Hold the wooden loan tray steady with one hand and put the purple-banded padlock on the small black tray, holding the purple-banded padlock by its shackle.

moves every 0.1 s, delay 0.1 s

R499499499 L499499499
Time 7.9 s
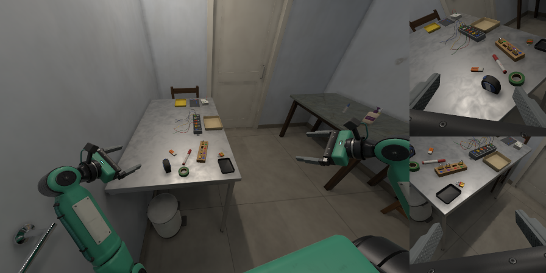C537 R595590350452555568558462572110e641617243 L421605351539541582576537446110e443650259 E485538

R496503501 L502500500503503507500e482505491
R491510505 L506501502508508519500e465508483
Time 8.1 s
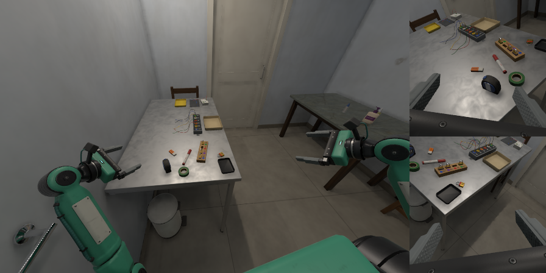C537 R595591351452555568558462572110e641617243 L422605351539541582573541445110e439651258 E485538

R484517511 L508502503512514532500
R479523516 L511502505516518541500
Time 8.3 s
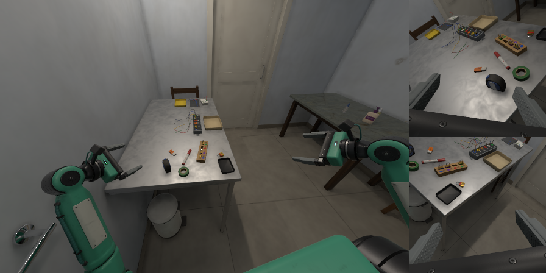C537 R592595354452555568558462572110e641617244 L424605352537543582556561443110e431653254 E485538

R477525520 L515503507517521546500
R475524521 L517504508517522548500
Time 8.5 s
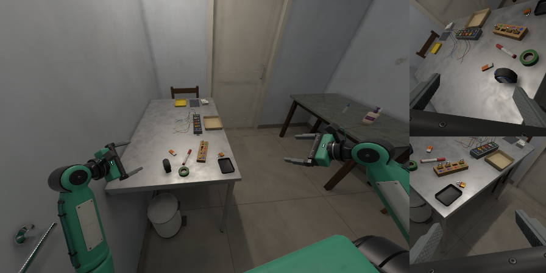C537 R587601358451555568558462572110e641617246 L427606354534545583522582446110e422653251 E485538

R473522521500499500500 L518504509516523547500
R472520521498498499500 L519504509515523547500
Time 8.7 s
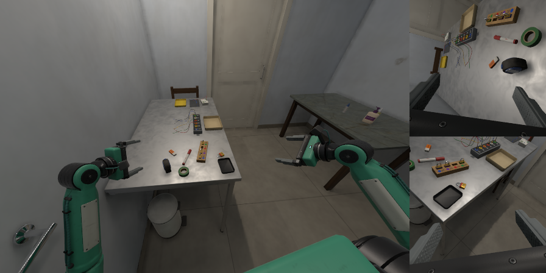C537 R581606363451555567557462573110e641617250 L431607356532547582482588456110e412651250 E485538

R471518522496496499500 L520504510515524547500
R469517522495495499491 L522505511514525547496
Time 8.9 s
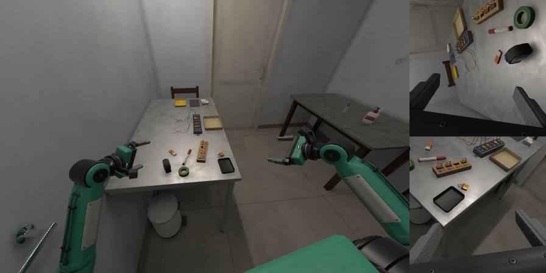C537 R575610368450558564555464575110e643614257 L435608359529549582445579472110e402647250 E485538

R469516522495495499500 L524505512513526547500
R469514522495495499492 L525505512512526547497
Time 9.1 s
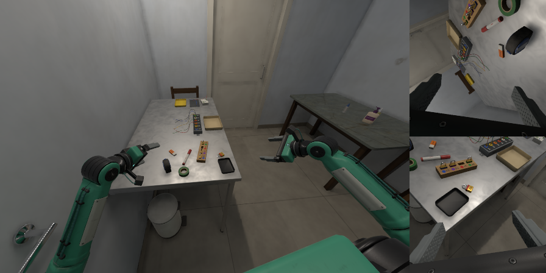C537 R568614373448561560551466579101e644610266 L440609362527551582417556492106e394642254 E485538

R469511522495495499500 L526506513511526547500
R506494493502501500500e500503490 L500502499500501500500
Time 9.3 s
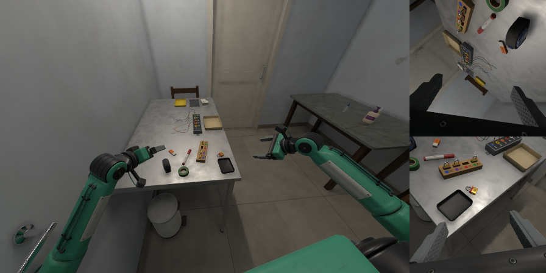C537 R561617378446563555548469582093e643607275 L441609362527551582415552495103e392641254 E484538

hold
R512494485502502500500
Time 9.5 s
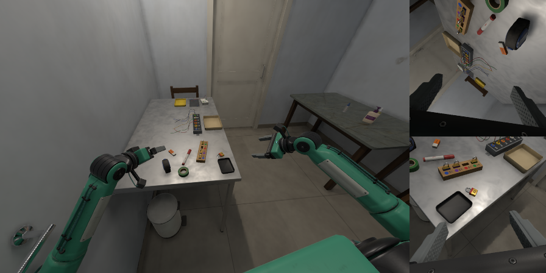C537 R566615374447561559551467580093e644609267 L442610362527552581414551496103e393641254 E485538

hold
L497500500
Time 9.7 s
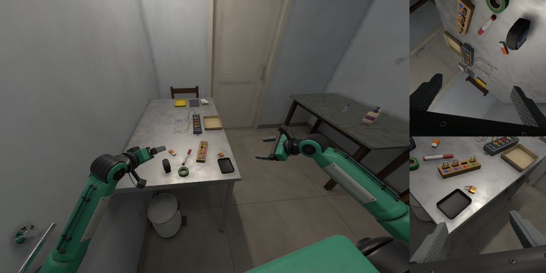C537 R566615374447561559551467580093e644609267 L441610362527552581414551496103e392641254 E485538

R497499500500500500496 L501499501500500500497
R494500503499499500500 L511501506500500500497
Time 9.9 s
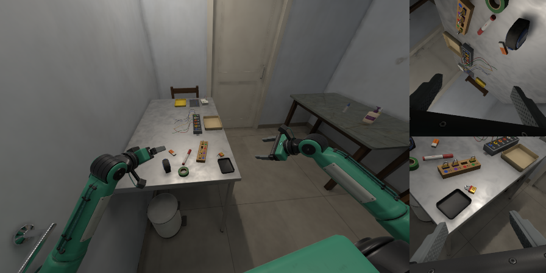C537 R566615374447561559551467580088e644609268 L442610362527552581414551496100e393641254 E485538

R492503506499499499496 L523503513
R491506509498498499500 L535505520
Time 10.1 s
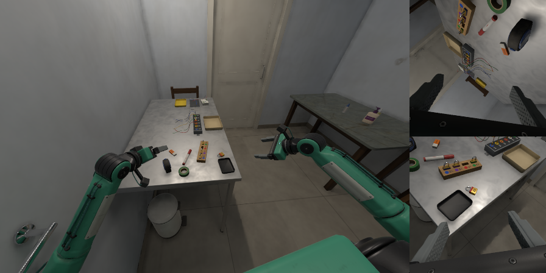C537 R565616375447562558550467580084e644608270 L447611365527552581414551496100e398642258 E485538

R488507511497497500495 L543506523501500500500
R484506513497497500500 L544508523501501502500
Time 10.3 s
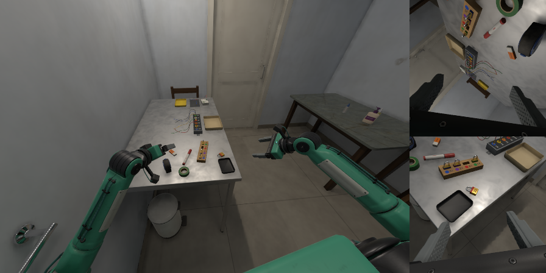C537 R562618378446563555548469582079e643607274 L456613371527552581414551496100e404642263 E485538

R482506513497497499496 L542510523502503505496
R481505514497497499500 L539511522503507512500
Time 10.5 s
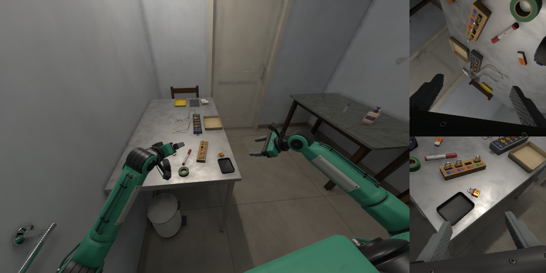C537 R558619381445565552546471584075e641608280 L465615376527552581412548498096e410641267 E485538

R480505515497497499495 L536512520505511520500
R479505516497496499500 L532512518507517529500
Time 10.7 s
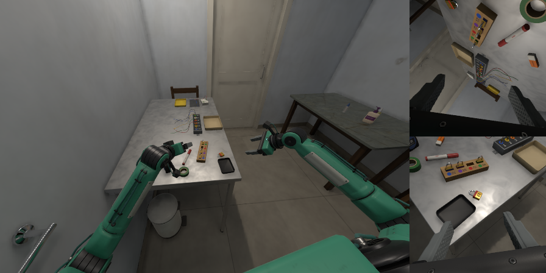C537 R554621385444567550544473586070e638610285 L474618381525553581406535507096e413638273 E485538

R478505516497496499496 L527512515509523537496
R477504516497496500500 L520512512510527543500
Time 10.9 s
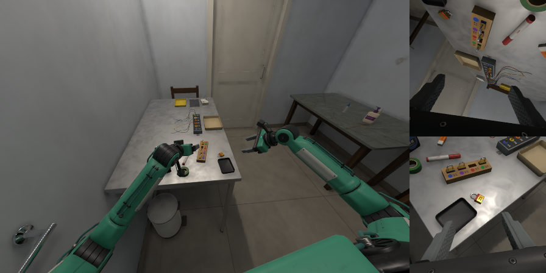C537 R550622389443568546541475588066e633612291 L480621385524555580403508524092e411633279 E485538

R476504515496496500496 L516511509510529545500
R476504515496496499500 L512509507509530546500
